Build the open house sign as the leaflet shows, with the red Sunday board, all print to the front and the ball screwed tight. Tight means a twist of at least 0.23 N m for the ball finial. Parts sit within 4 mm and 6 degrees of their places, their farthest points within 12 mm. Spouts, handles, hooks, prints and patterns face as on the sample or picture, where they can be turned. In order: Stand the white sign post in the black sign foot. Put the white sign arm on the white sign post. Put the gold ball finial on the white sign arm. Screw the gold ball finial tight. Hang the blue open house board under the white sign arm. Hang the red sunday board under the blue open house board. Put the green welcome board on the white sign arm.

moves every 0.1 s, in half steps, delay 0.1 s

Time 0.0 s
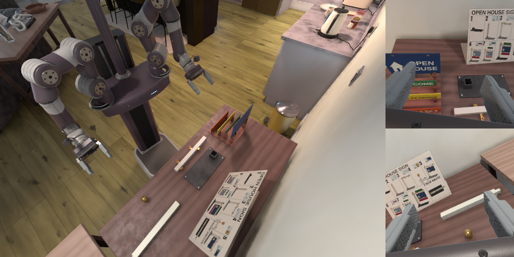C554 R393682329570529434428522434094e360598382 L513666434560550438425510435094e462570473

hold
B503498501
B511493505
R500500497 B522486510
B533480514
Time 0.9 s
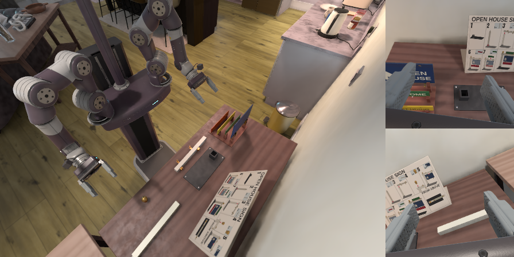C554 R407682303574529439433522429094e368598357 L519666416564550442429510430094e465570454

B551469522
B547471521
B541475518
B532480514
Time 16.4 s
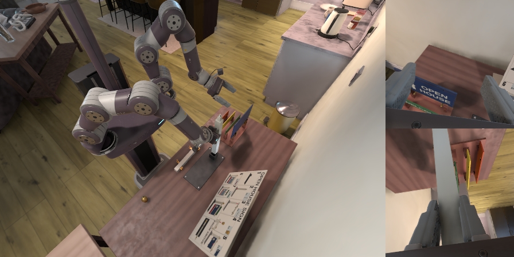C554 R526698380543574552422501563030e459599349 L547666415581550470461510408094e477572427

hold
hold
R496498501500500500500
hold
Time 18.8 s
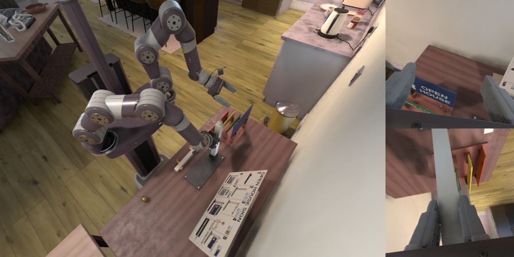C554 R526705379543573554423499563030e462606348 L547666414581550470461510409094e477572427

R503520500
R498532501
R498540501499500496500
R498542501
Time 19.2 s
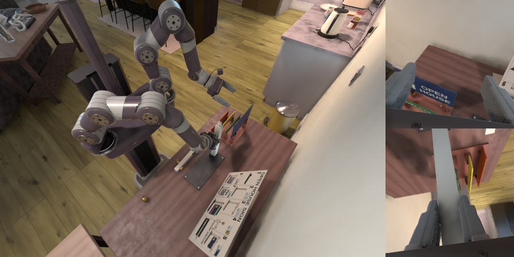C554 R526709379544572554422500563030e463609348 L546666414581550470461510409094e478572427

R498540501499502498500
R498540501
R497538502
R497528502498500497500
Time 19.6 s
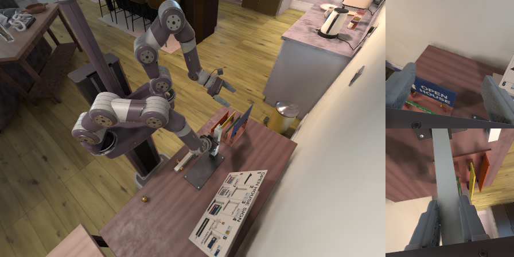C554 R526716380544572554423500563030e465614348 L546666414581550470461510409094e478572427

hold
hold
hold
R500500500
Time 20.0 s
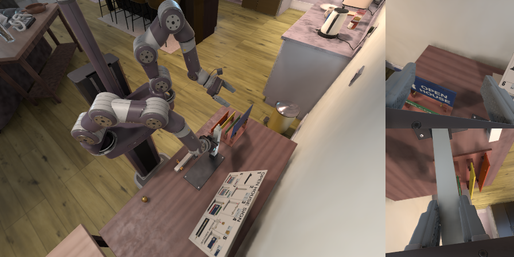C554 R526716380545571554423501563030e465616348 L546666414581550470461510409094e478572427

R498484501
R500482500497504502500
R496488498499508498500
R495494496500510497500 L492496499
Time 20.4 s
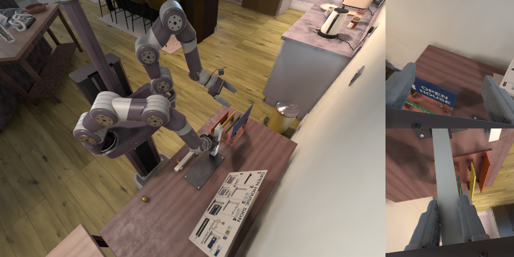C554 R526715380545572553423501564030e464614349 L547667415581550470461509408094e477572427

R499494498500512500500
R500496500498510501500
hold
hold
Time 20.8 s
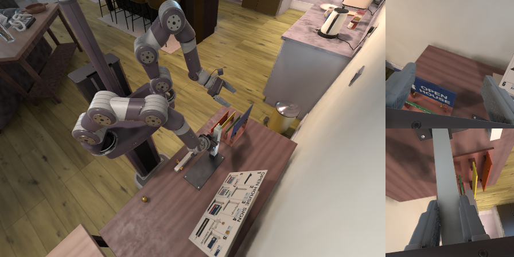C554 R525715380547572551426501567030e464614349 L547666414581550470461510409094e478572427

hold
R500496500500506500530
hold
hold
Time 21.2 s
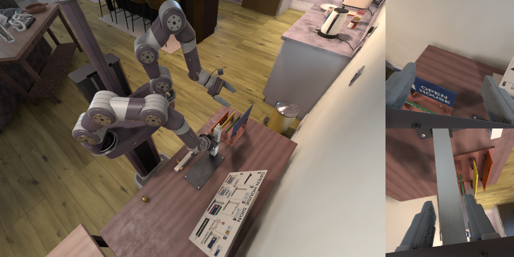C554 R526714380548572551426501568058e464613349 L547667414581550470461510409094e478572427

hold
hold
hold
hold
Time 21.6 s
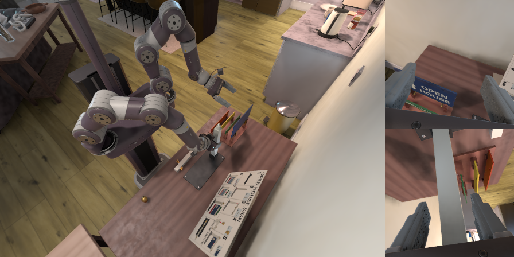C554 R526715380548572550427501569060e463613350 L547667414581550470461510409094e478572427

hold
hold
hold
R496498498
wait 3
R497498502497496502460
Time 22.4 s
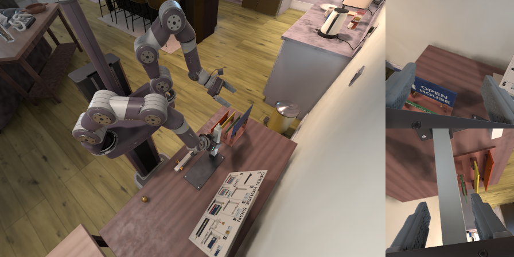C554 R526715380548572550428501569060e463613350 L547667414581550470461510409094e478572427

R497498502495492503460
R498498501497494502460
R497498500498498501490
R496498498498498501490
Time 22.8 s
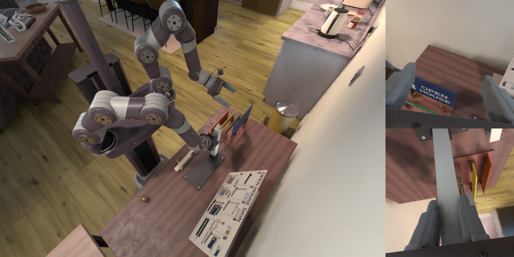C554 R526715380545574550425501566030e464612350 L547667415581550470461510409094e478572427

R496500498498498501490
R495504496500496500500
R495512496500494500500
R496518498
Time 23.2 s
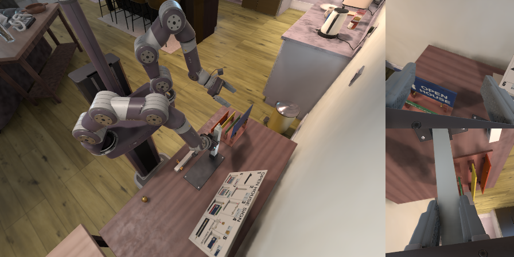C554 R526715380544574551424501565030e464613349 L547666414581550470461510409094e478572427

R497522500
R497524500
R497528500
R497530500
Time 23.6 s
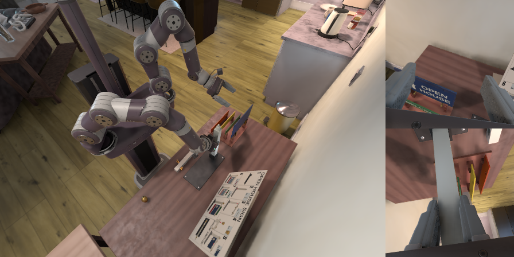C554 R526716380544573552423501564030e465614349 L546666415581550470461510408094e478572427

hold
hold
R497514500
R497500500
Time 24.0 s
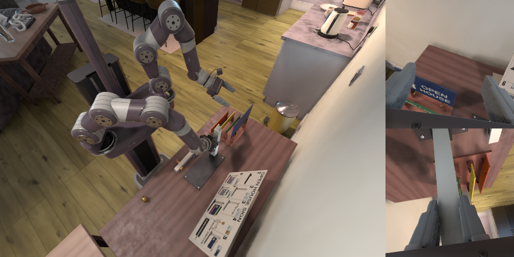C554 R526716380544572553423501563030e465615348 L546666415582550470461510408094e478572427

R497502500496504505500
R496506501497508502500
R493508500497510502500
R494506499497510502500
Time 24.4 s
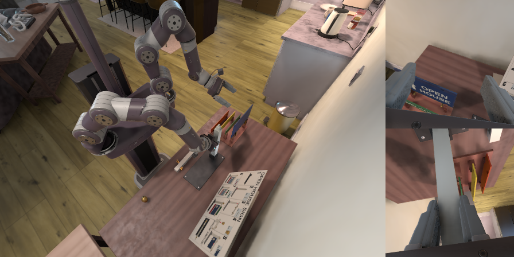C554 R526716380546573551425501566030e464614349 L547666414581550470461510409094e478572427

hold
R497506500498506504500
hold
hold
R497506500498506504530
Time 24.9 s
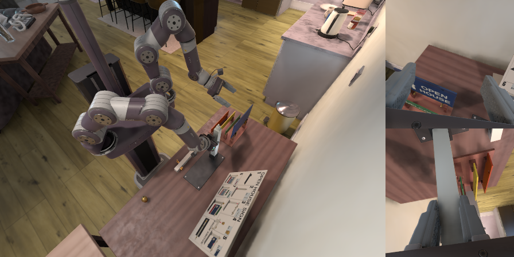C554 R526716380547573550426501568030e464613350 L547666414581550470461510409094e478572427

hold
hold
hold
hold
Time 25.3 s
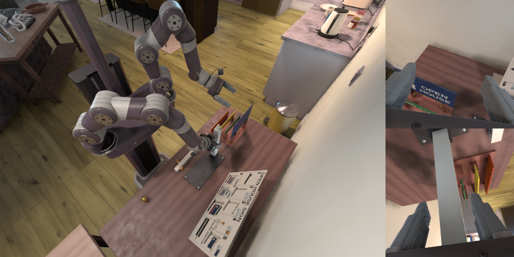C554 R526717380546574548428500569060e464614350 L547667415581550470461510408094e478572427

hold
hold
hold
R474476470
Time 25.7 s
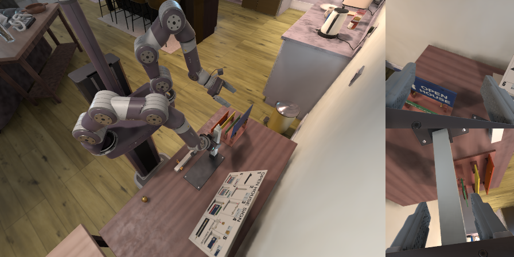C554 R526716380547574548428500569060e464613350 L547667414581550470461510409094e478572427

R447460442499498498500
R438498446
R440550467500496500500
R443580489
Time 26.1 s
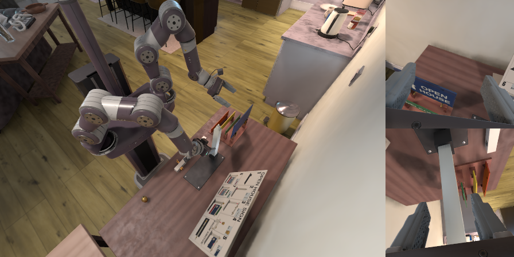C554 R515715370547574548427501569060e460608345 L546666414581550470461510409094e478572427

R444588507498496501500
R434580524498494501500
R425568536
R420558546500496500500
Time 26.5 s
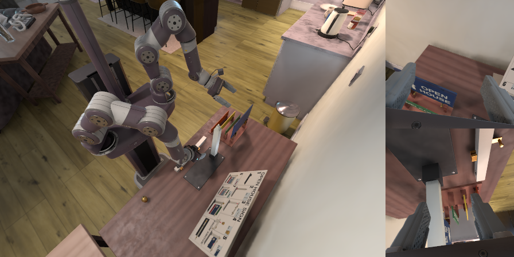C554 R502733373544575550425501566060e461622344 L547667414581550470461510408094e478572427

R424552551500494500500
R447554547498494501500
R472554537498494501500
R488532521
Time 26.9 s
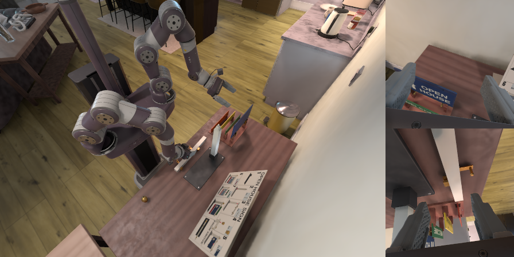C554 R489746384542575551422501563060e459632352 L547666415581550470461510408094e478572427

R493508505
hold
R499498498
R500504500500500500496
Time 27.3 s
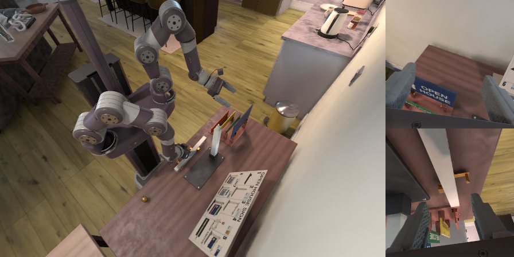C554 R488749385541575551421501562060e459637355 L547667414581550470461510409094e478572427

R503526505
R509548509503500500500
R509554509
R505548507
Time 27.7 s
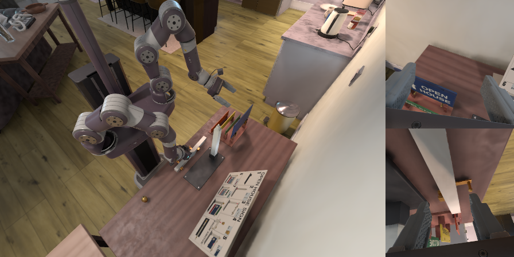C554 R489757387541575552421500562056e459643355 L547667415581550470461510408094e478572427

R502538506
R501528504
R501514502
hold
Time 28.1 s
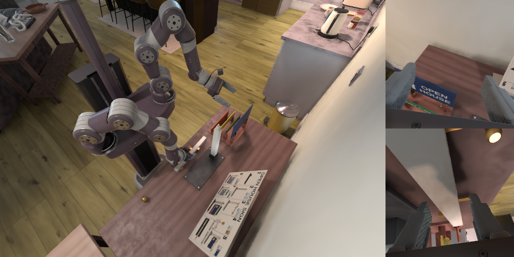C554 R490765388541575552421500562056e459652356 L547667414581550470461510409094e478572427

hold
R497498500500500500460
R497498500500500500460
R498498501500500500460
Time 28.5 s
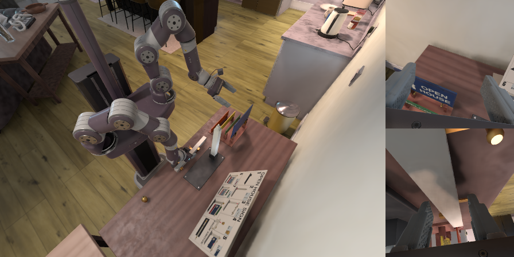C554 R490765388541575552421500562035e459653356 L547667414581550470461510409094e478572427

R498500501500500500474
R499496498
R499484498
R500466500
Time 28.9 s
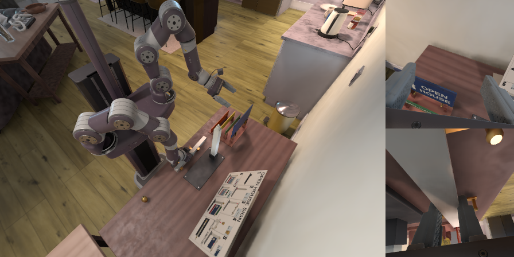C554 R490764388541575552421500562026e459653356 L547667414581550470461510409094e478572427

R498446501e493450500 Le499500498
R496432498
R487426495
R475426493
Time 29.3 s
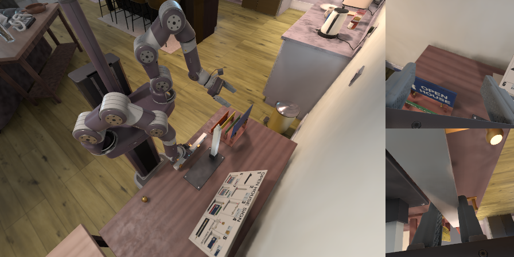C554 R490752388541575552422500562026e458642356 L547667414581550470461510409094e477572427

R461428486
R450436481
R466462487
R488488496
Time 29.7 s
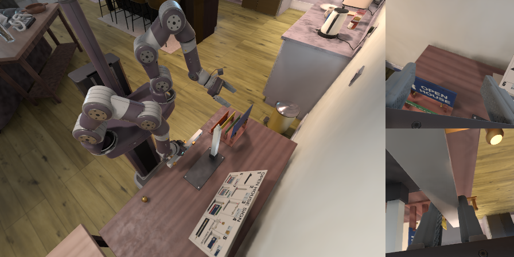C554 R482737385541575552422500562026e455626354 L547667414581550470461510409094e477572427

hold
hold
hold
hold
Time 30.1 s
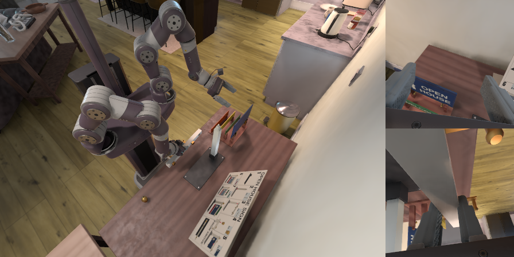C554 R481737385541575552421500562026e454625354 L547667415581550470461510408094e477572427

B500502500
B500509500
B500519500
B500528500
B500537500
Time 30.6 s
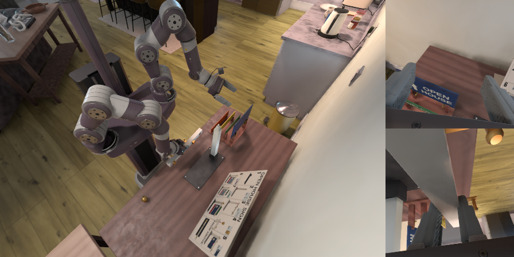C554 R483737387541575552421500562026e457625357 L548666416582550471461510409094e480572430

B500545500
B500551500
B500556500
B500560499
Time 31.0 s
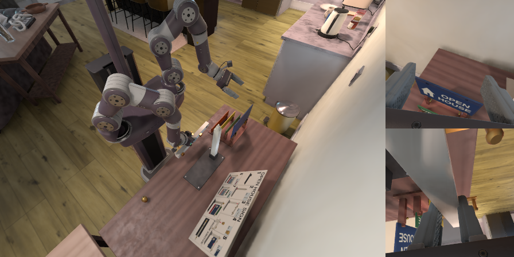C554 R496737402541575552421500562026e469625371 L561666432581550470461510408094e492572444

B501562499
B501563500
B500562500
B500560500
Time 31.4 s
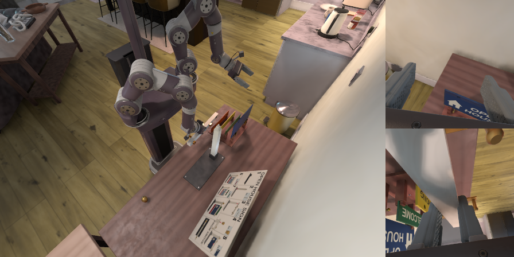C554 R514737423541575552422500562026e487625392 L580667453581550470461510409094e510572465

B500556500
B500550500
B500543500
B500535500
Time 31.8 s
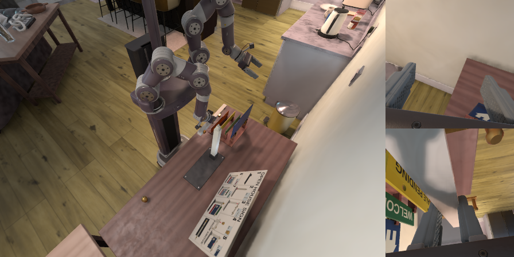C554 R530737443541575552422500562026e503625411 L596667472581550470461509409094e526572484

B500527500
B500518500
B500508500
hold
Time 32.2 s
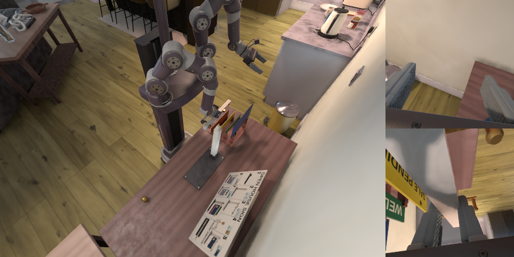C554 R538737452541575552422500562026e511625421 L604667482581550470461509409094e534572494

hold
hold
hold
hold
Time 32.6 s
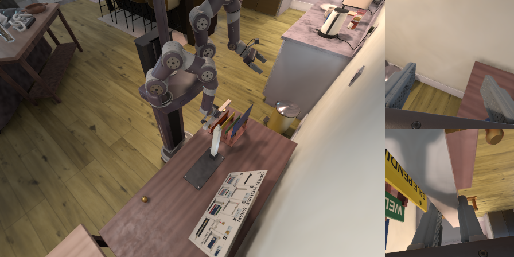C554 R538737452541575552422500562026e511625421 L603666481581550470461510409094e534572494

hold
hold
hold
R477486460497500495500
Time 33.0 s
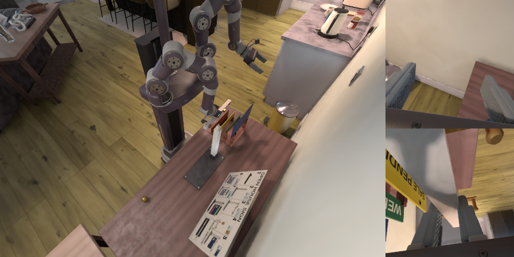C554 R538737452541575552422500562026e511625421 L604667482581550470461509409094e535572494

R457476422492500489500
R450474408491500487500
R450474408489502488500
R451474410489502488500
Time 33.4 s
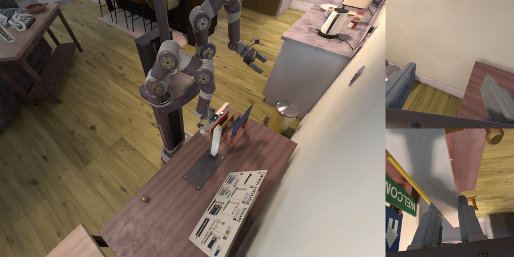C554 R531733439546574549422508562026e507621409 L604667482581550470461510409094e535572494

R451474410489500488500
R451474410489500488500
R451474410489500488500
R449472411489502488500
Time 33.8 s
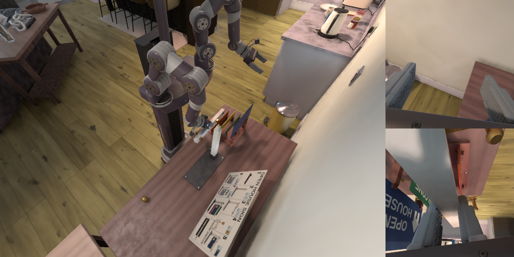C554 R521727419553573543423520561026e496616389 L604667482581550470461509409094e535572494

R451468412489502488500
R453458416489500488500
R454448420488500486500
R458436430488500486500
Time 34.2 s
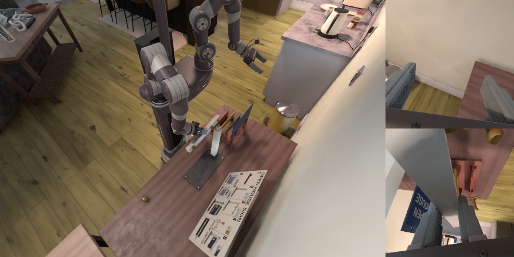C554 R510720399560571537426532559026e478610373 L604666482581550470461510409094e535572494

R462424439487500485500
R467414450487500485500
R472406461487500485500
R477402465486500480500
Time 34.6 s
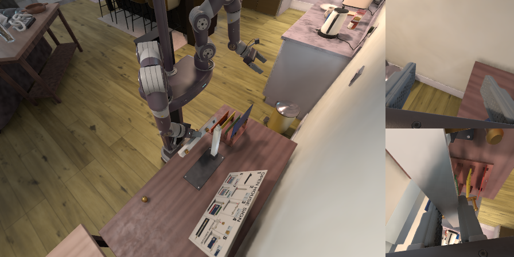C554 R502704385568567529431546556026e461596371 L604666482581550470461510409094e535572494

R483402465483500475500
R491404460475500468500
R499410454468500459500
R509430454465500454500
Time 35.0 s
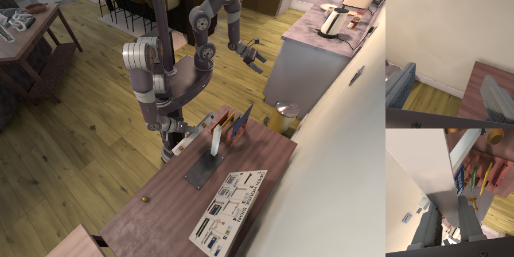C554 R498682377579558519441565548026e452582381 L604666482581550470461510409094e535572494

R518448456462502453500
R523458457461502452500
R524466461461502452500
R522470462461502452500
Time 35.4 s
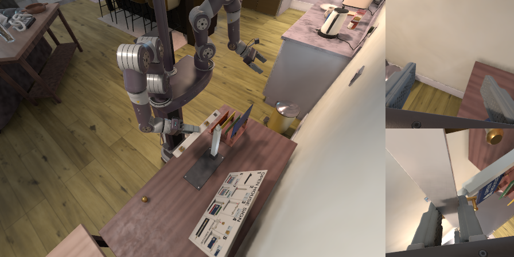C554 R502670367595530507469592525026e448586379 L604666482581550470461510409094e535572494

R520478466464502457500
R514508478476502470500
R506536491490502485500
R502530499497502495500
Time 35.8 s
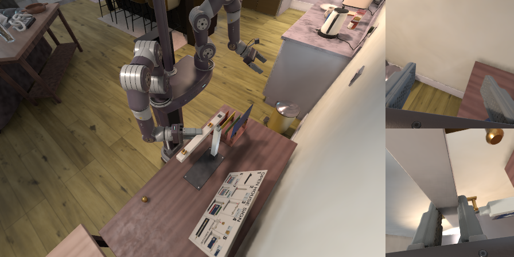C554 R506667360600501502498600502026e448599370 L604666482581550470461510409094e535572494

hold
hold
hold
hold
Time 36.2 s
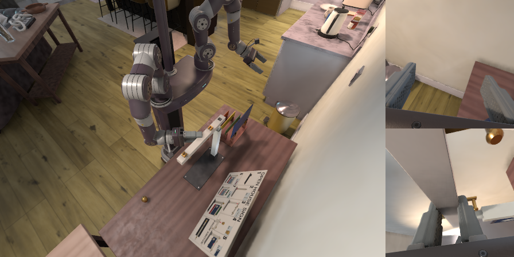C554 R506671360600499501501600500026e448604368 L604666482581550470461510409094e535572494

hold
hold
R501498502
R501498502
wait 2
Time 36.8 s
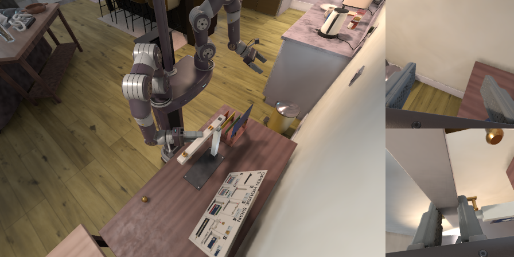C554 R506671360600499502500600500026e448604368 L604666482581550470461510409094e535572494

R497514495499500498500
R494530492
R495530493
R498522497498500501500
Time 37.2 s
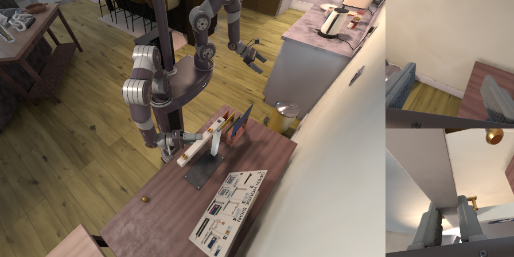C554 R506676359600499502501600500026e448608366 L604666482581550470461510409094e535572494

R498518501
R500516503
R500508503
R500502503
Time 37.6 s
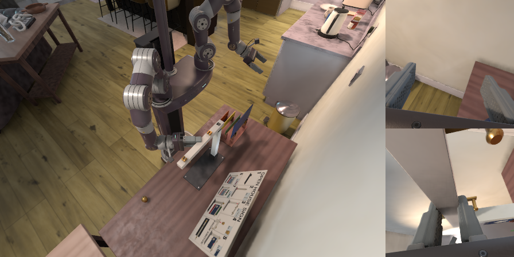C554 R506680359600499502501600499026e447612364 L604666482581550470461510409094e535572494

hold
hold
R500504500
R500512500
R500516503
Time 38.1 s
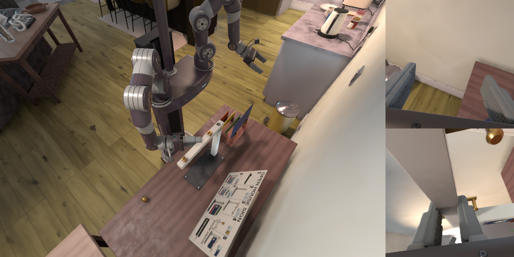C554 R506681359600499502501600499026e447613363 L604666482581550470461510409094e535572494

R500514503
R500508500
hold
hold
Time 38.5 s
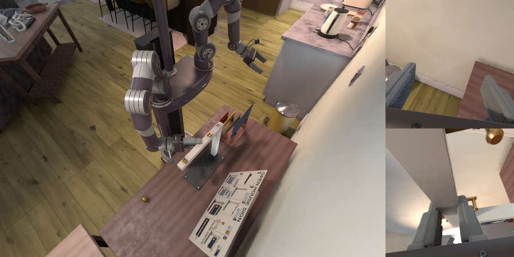C554 R506684359600499502501600500026e447616362 L604666482581550470461510409094e535572494

hold
R498498501498500501540
hold
R501498502500500500500
hold
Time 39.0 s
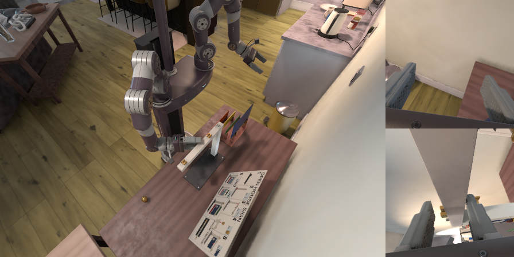C554 R505684359600499502501600499061e447616362 L604666482581550470461510409094e535572494

hold
R498500501
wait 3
R454500498500500500503
R411502495500502503500
